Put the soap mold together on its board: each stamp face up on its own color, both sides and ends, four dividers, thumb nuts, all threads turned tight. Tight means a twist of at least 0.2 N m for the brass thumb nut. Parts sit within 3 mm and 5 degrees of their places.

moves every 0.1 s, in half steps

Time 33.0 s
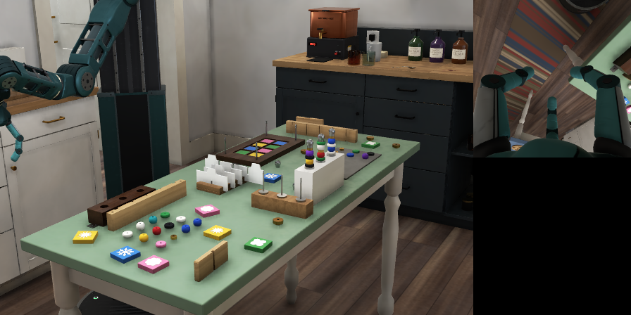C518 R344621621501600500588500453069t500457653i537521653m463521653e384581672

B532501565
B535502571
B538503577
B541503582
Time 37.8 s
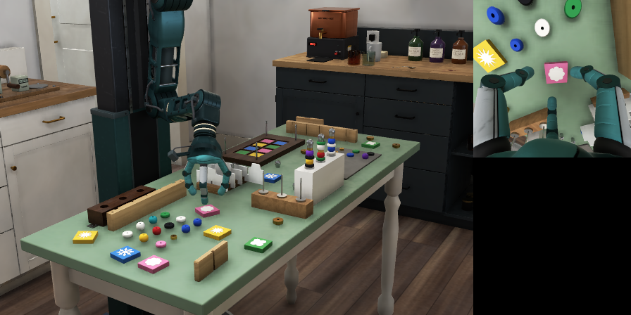C518 R477650628500600500505500600069t500457653i537521653m463521653e439603701

hold
hold
hold
R496502502
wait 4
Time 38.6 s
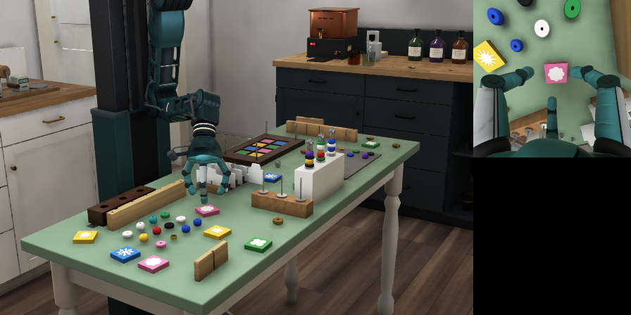C518 R477649628500600500505500600069t500457653i537521653m463521653e439603702

hold
hold
R501502499499510499500
R504502496499522499500
R502506504500534500500
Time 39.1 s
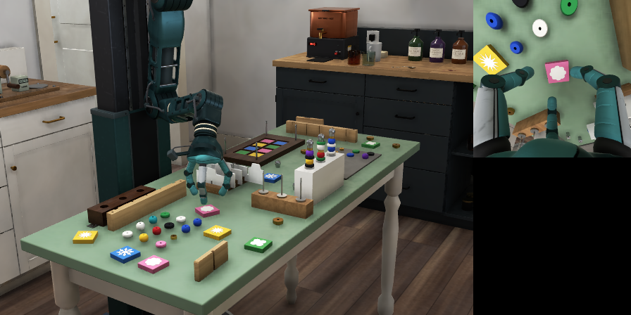C518 R478650628500600500517500599069t500457653i537521653m463521653e439603700

R496508516500542500500
R495512517500542500500
R496514513500538500500
R497512509500528500500
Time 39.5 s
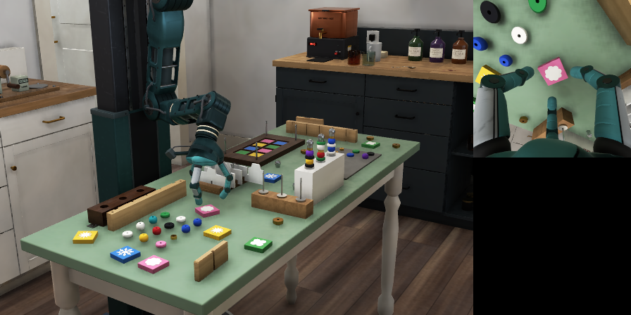C518 R477652631500600499545500589069t500457653i537521653m463521653e439604697

R499510504500516500500
R499506501500508500500
hold
hold
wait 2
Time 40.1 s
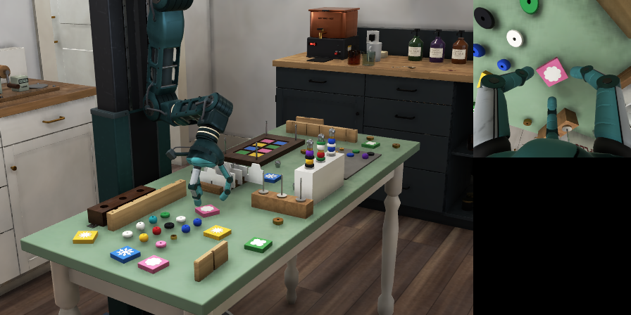C518 R477653631500600499550500587069t500457653i537521653m463521653e439604696

R499506501
R499510501500498500500
R497512503
R497512503
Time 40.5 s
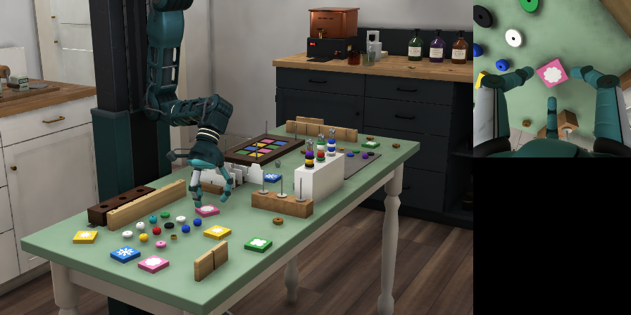C518 R477654631500600500549500587069t500457653i537521653m463521653e439604697

R497514500
R497514500
R499512501
R499512501
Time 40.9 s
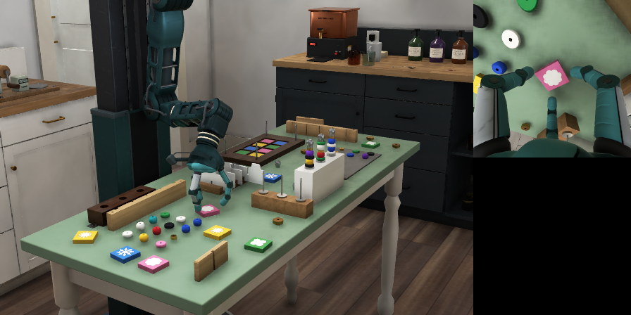C518 R477657631500600500549500587069t500457653i537521653m463521653e439604697

R499512501500498500500
R499514501
R497514503
R496512502
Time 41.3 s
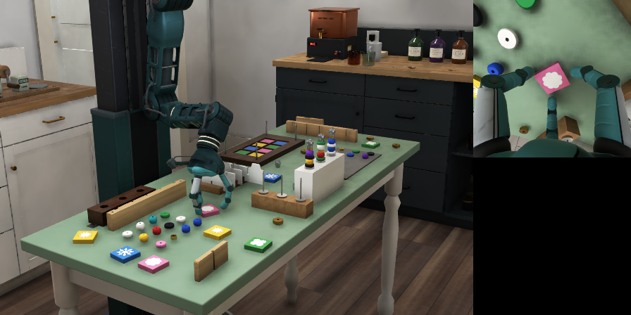C518 R477659631500600500548500588069t500457653i537521653m463521653e439604697

R497512500
R499514501
R499512501
R499512501
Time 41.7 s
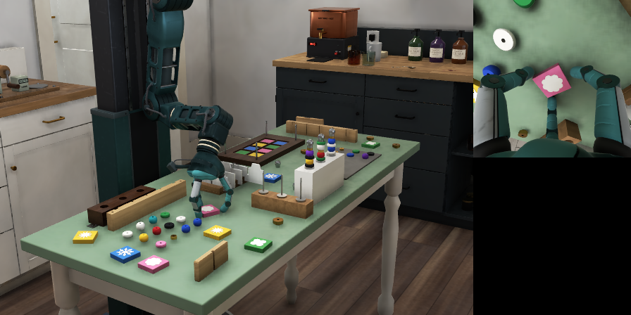C518 R477661631500600500548500588069t500457653i537521653m463521653e439604697

R497514503
R499500501
hold
hold
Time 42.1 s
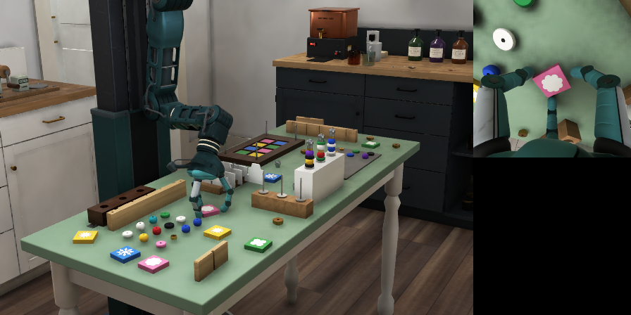C518 R477661631500600500548500588070t500457653i537522653m463522653e439604697

hold
hold
hold
R496500502501502499500t500505500i496498500m504498500
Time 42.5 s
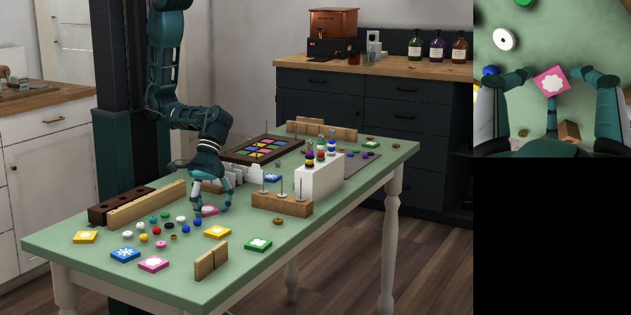C518 R477662631500600500548500588070t500457653i537522653m463522653e439604697

Rt500510500i491495500m509495500
Rt500503500i498499500m502499500
Rt500505499i493496498m507496498
Rt500507498i491495497m510494497
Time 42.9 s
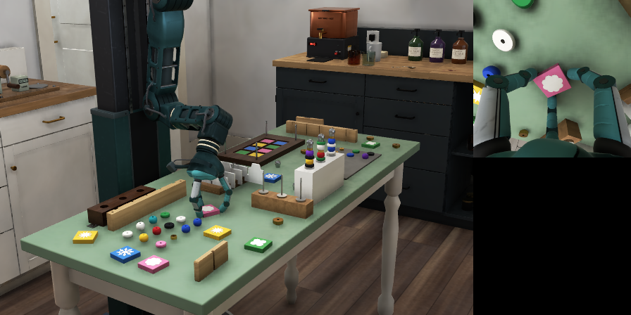C518 R477661631501600500549499587059t500463653i532519652m467519653e439604697

Rt500509497i489494496m512493496
R497502500i492496498
Rt500510498i492496498m511493497
R497498500
